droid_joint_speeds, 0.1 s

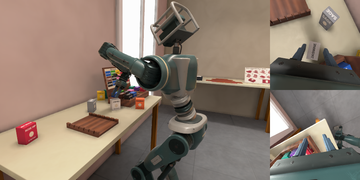R joints 116 72 -116 90 -83 89 107, 448 -459 152, 0 -1 -100, -100 2 0, 51. L joints 112 8 -121 98 -85 88 152, 452 97 114, 18 47 -86, 94 -35 1, 60. Torso joints 347. Base. Camera -369 848 405, 62 -75 -22, -77 -64 2

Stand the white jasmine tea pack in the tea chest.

[0.00, -0.01, 0.00, -0.01, 0.00, 0.00, 0.00, 0.54, -0.16, -0.07, -0.08, -0.03, -0.11, -0.10, 0.10, 0.45, -0.001, 0.000, 0.000, 0.00]
